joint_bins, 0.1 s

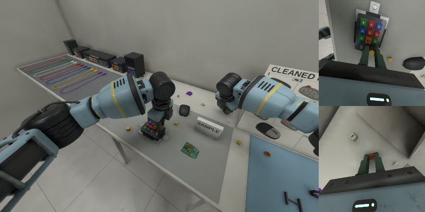R joints 109 38 -84 73 58 -92 105, 650 -366 15, 15 -39 -91, -94 -34 -1, 17. L joints 108 8 -76 83 75 -100 128, 525 -5 50, 1 1 -100, 84 -54 0, 17. Torso joints 353. Base. Head 0 43. Camera 215 0 457, 73 0 -68, 0 -100 0

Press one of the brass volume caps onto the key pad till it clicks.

128 128 128 128 128 128 128 33 128 128 129 127 129 128 127 22 128 128 128 128 128 128
